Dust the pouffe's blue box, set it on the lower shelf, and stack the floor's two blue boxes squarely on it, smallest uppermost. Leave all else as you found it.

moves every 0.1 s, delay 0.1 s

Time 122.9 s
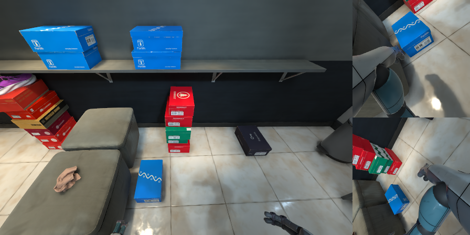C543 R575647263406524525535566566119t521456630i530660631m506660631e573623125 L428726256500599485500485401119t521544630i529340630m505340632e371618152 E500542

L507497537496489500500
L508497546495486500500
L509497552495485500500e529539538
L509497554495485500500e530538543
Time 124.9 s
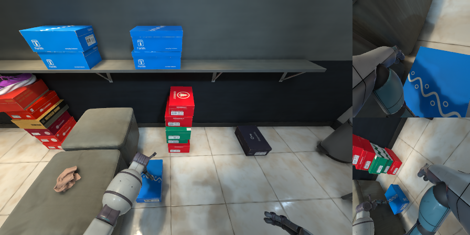C543 R575647263406524525535566566119t521456630i530660631m506660631e573623124 L438738358521596481577472443119t521544630i529340630m505340632e420651243 E500542

L498505513e496493514
L499502504e498498504
hold
L500500500
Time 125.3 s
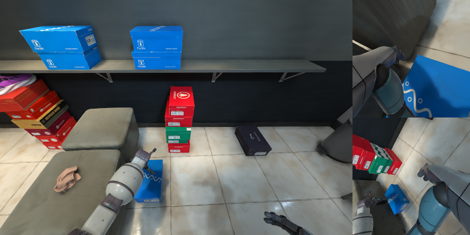C543 R575648263406524525535566566119t521456630i530660631m506660631e573623125 L437741365522596485580474446119t521544630i529340630m505340632e420648251 E500542

hold
hold
L500500501
L500500502
hold
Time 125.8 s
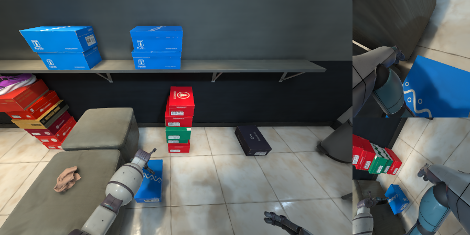C543 R575647263406524525535566566119t521456630i530660631m506660631e573623125 L437741366522597486580474446119t521544630i529340630m505340632e420648251 E500542

hold
hold
L501511500
L501523500
L502533499
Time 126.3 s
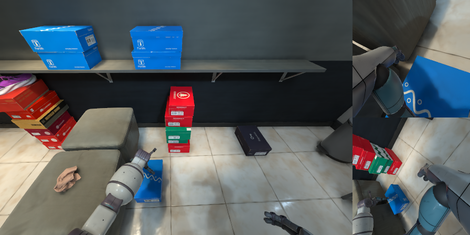C543 R575647263406524525535566566119t521456630i530660631m506660631e573623125 L437743366522597486580474446119t521544630i529340630m505340632e420648252 E500542

L502535500500500501500
L508530500
L517519502501502501500
L531509503501505501500
